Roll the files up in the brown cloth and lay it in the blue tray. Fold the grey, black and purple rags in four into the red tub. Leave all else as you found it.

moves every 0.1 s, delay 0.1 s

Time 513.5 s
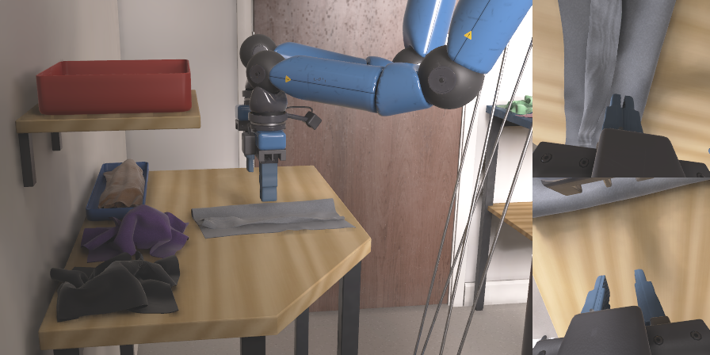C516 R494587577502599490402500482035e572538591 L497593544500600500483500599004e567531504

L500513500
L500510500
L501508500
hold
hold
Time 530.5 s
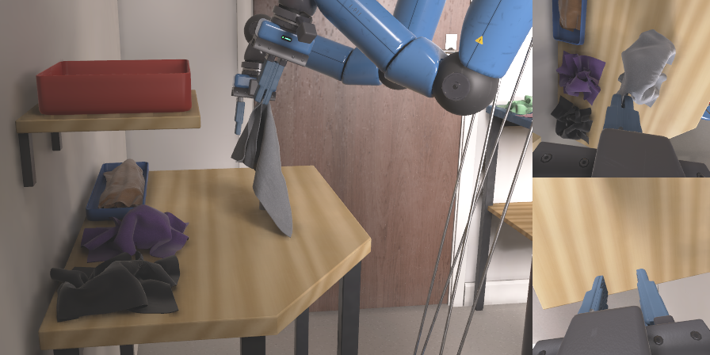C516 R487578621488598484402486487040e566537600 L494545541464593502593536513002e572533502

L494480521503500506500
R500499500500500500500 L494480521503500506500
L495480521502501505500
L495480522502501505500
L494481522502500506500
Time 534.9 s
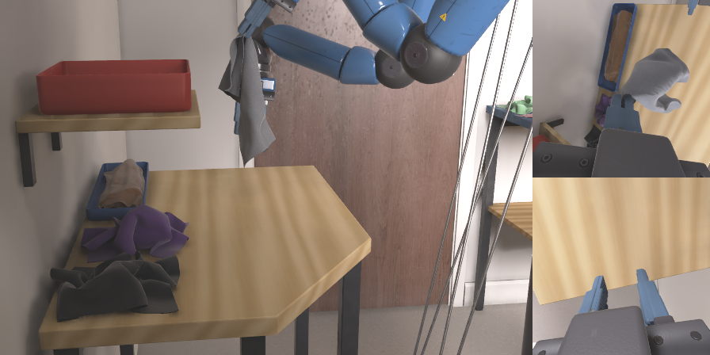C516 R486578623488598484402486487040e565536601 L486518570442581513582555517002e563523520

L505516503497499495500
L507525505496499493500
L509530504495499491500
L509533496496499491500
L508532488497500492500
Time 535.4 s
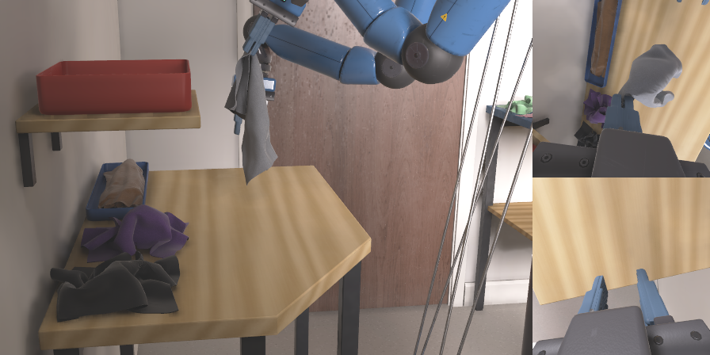C516 R486578623488598484402486487040e565536601 L489529571451587507587548515002e564524521

L507530482497500492500
L507529479497499493500
L507528479497499493500
L507529480497500493500
L507529479497500493500
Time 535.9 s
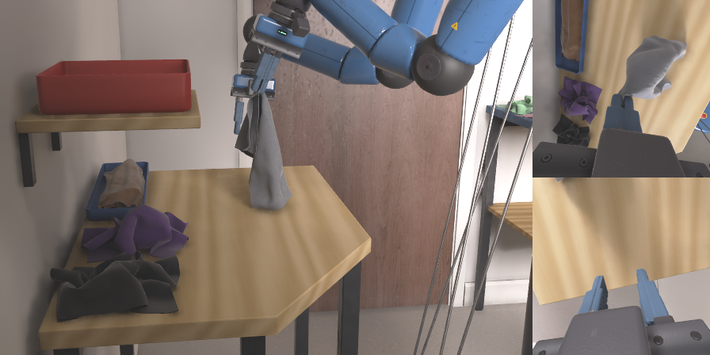C516 R486578623488598484402486487040e565536601 L493546562464593501593535514002e567528514

L507528479497500493500
L506527478498500493500
L505526477499499494500
L505525476500499494500
R501500499 L505524476500500494500
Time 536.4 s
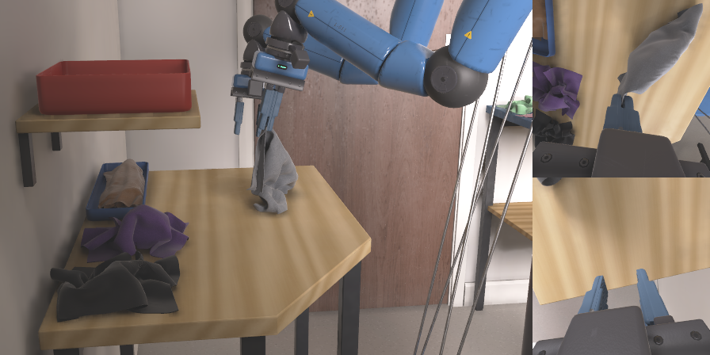C516 R486578623488598484402486487040e565536601 L496562550477597497596524513002e571531507

R501499496 L505524476501501494500
R501499492501500499500 L505525475501500494500
R502499487 L504524475501500494500
R503498483501500500500 L504524475501500494500
R503497481502500500500 L504524475500500495500
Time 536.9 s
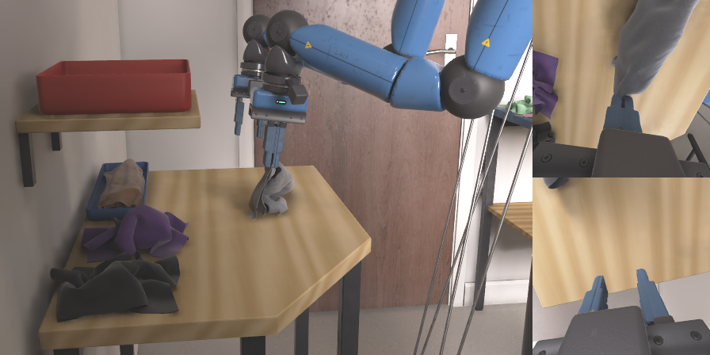C516 R487578619489598485402487487040e566537600 L499576536488599499598512513002e574534499

R503498481502501499500 L505524475500500495500
R502498482 L504523475500500495500
R502498482501500499500 L504523475501500496500
R503498481 L504522474500500497500
R503498481502500500500 L504519472500500498500
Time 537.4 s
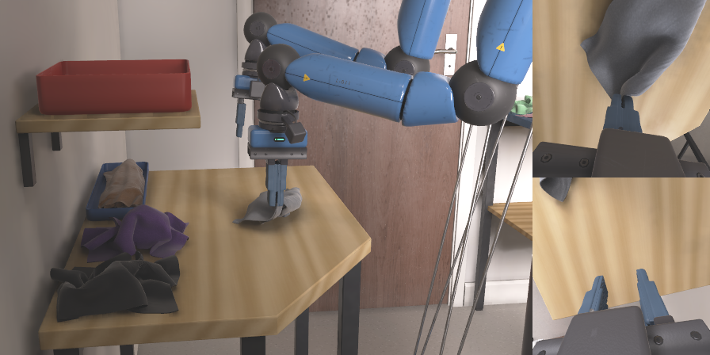C516 R488577609490599488402488487040e569538596 L501589522498600500599502513002e577536494

R502498482502500500500 L504515469
R502497482501500500500 L504511469
R502498486501500499500 L503507474
R502499490 L503505482
L501502491
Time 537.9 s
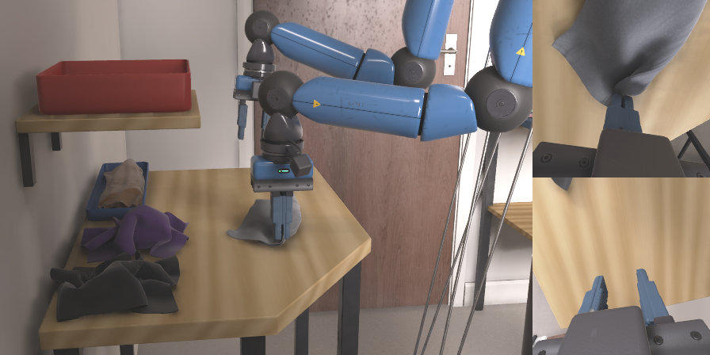C516 R489576599490599492401489487040e571538594 L503597506500600501599500513002e581537489

R500500499
hold
L501500500
R501500499 L501500500500500499523
R503501496500502500500
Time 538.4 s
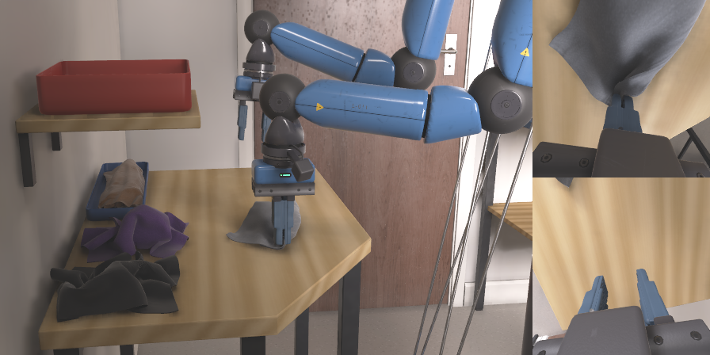C516 R489576598491599491401490487040e572538594 L503598504499600500599501513002e582537489

R505501492500504500497 L500499500500500500528
R507502488500506499500 L500497500
R509503485499507499500 L500494500
R511504483499507499500 L499489500
R511504482500508499500 L498484500
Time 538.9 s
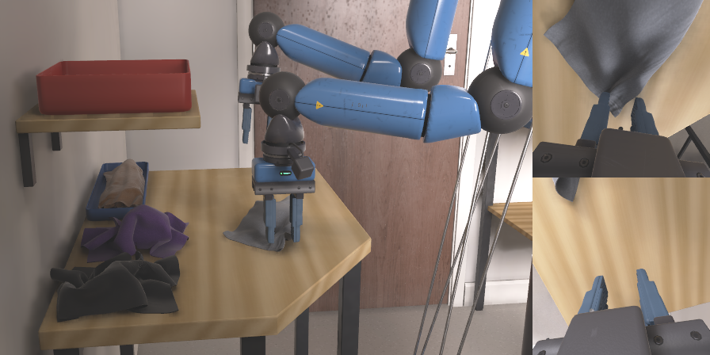C516 R492577593491599492401491495038e575539593 L503596504500600500599500513030e582537489

R510504483500508499500 L496479502500503501500
R510504483499508499497 L493476505499506502500
R510503483499508499500 L492481508499508503500
R511504483499508499500 L491488509499510503500
R511504483499508499500 L491492509499511503500
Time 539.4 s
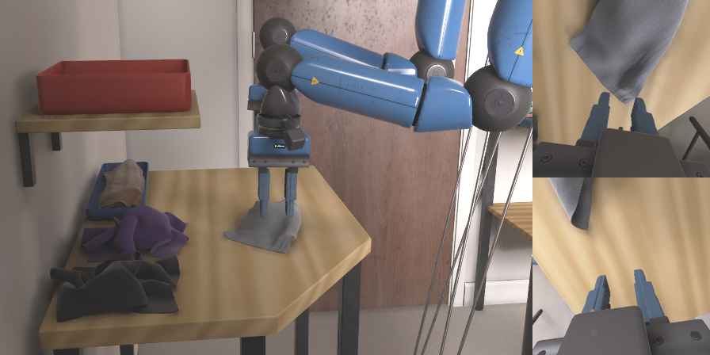C516 R498579583492599493401492511034e581539592 L500586506497600499600503505030e580537489

R510504483499508499497 L491493510499511503500
R510504483499508499500 L491493510499511503500
R510503483499507499500 L490493510498511503500
R508502487499506499500 L490494510498511504500
R506502491500504499500 L491494509499510504500
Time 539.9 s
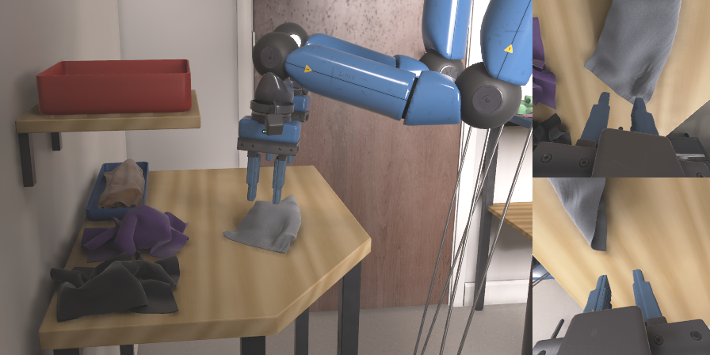C516 R504581574492599493404494526031e586539592 L495582511491600498598509483030e577536492

R503501495500502500500 L493494507500508503500
L495496506500506502500
L498498503
R500500500 L500499501500501500500
hold
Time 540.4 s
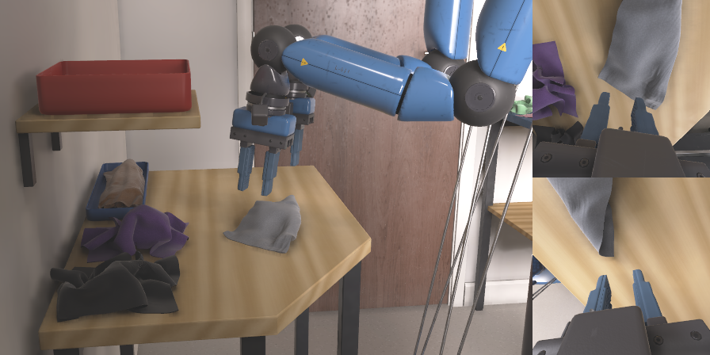C516 R506582571492599493405495530031e587539592 L492579515486599498595513470030e575535493

L500500500
L500501500
R500500499500497499500 L498504501500503498500
R500500499500493499500 L496509502500506497500
R499500498500489500500 L492516503500509495500
R499501498501486500500 L490520503500512494500
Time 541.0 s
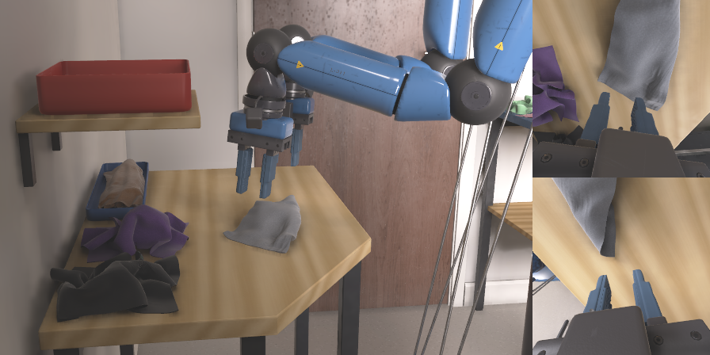C516 R506582571494600492403496525031e586539592 L491582516488599499593511466030e573535493

R499501498501485499500 L490522504500513493500
R499501497501485499500 L491523504500512494500
R499501497501485500500 L494522502500508496500
R499501497500485500500 L498520501
R500500498500485500500 L500515500
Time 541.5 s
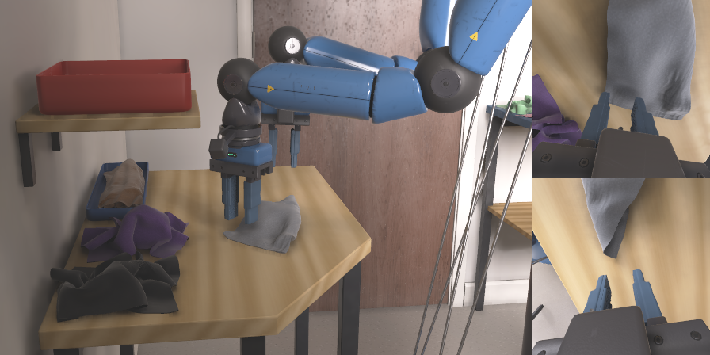C516 R505583570496600493400496497031e584539591 L486594517500600500585500447030e563531495

R500500498501485500500 L501512500
R500501497501485499500 L500509500
R499501497501486499500 L500506500
R498501498501486500500 L500503500
R498501498500485500500 L500503500500500500493
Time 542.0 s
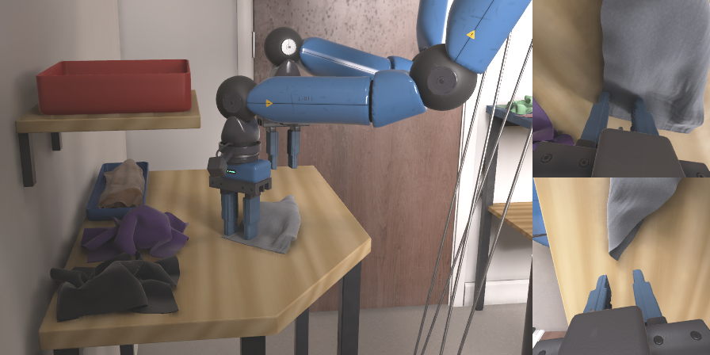C516 R505583568499600493405497468031e581539591 L486600518500600500584500446031e562530496

R499501498500485499500 L501503499
R499501498501485499500 L502503498500500500493
R498501498501485500500 L503503498
R498501497501485500500 L503503498500500501493
R499501497501485499500 L504503498
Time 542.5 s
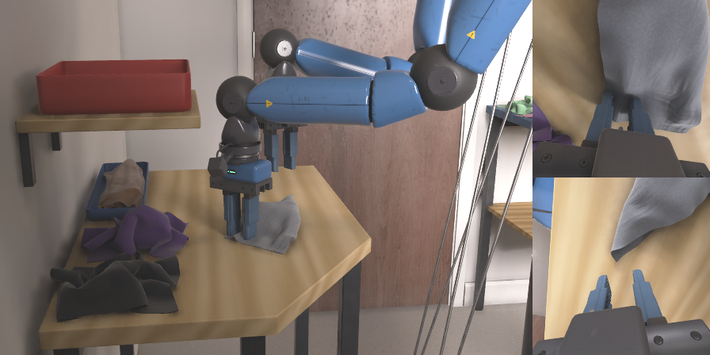C516 R504584567502600495418498442031e579539590 L486600517501600500584500446023e562530496

R499501498500486499500 L503503498500500501493
R499501498500489500500 L503503498
R499500499501492500500 L501503499500500500497
R499500500
R499500500500499500500 L500503500500500500497
